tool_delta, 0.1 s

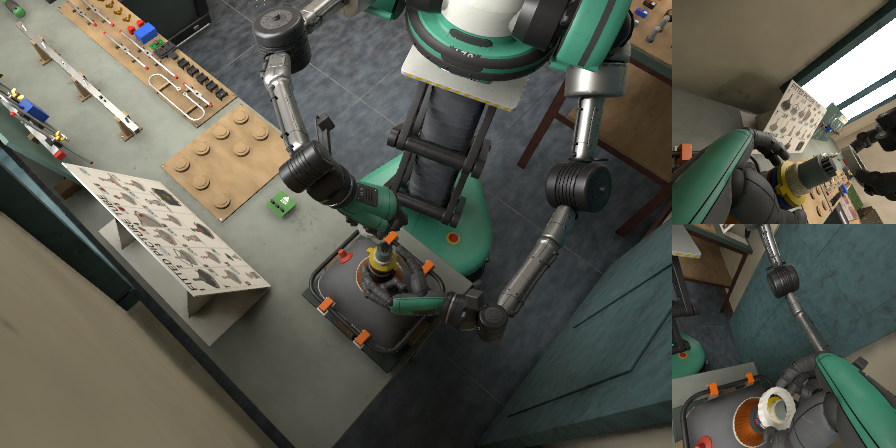R 60 826 413, 0 100 0, 100 0 -6, 45, tips 15 16 124, 24 76 125, 6 76 125, -10 41 61, -22 40 55. L 87 915 371, -46 9 89, 87 -19 46, 61, tips 15 -9 124, 23 -85 126, 7 -84 125, -10 -40 66, -22 -39 60. Base. Camera 1152, 0 90 44, 100 0 0

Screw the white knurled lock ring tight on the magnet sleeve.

R471521498501499493485t500504500i499499500m500498500r500500500l500500500 L500500500500500500501t500500500m500500500r500500501l500500500 B500500500
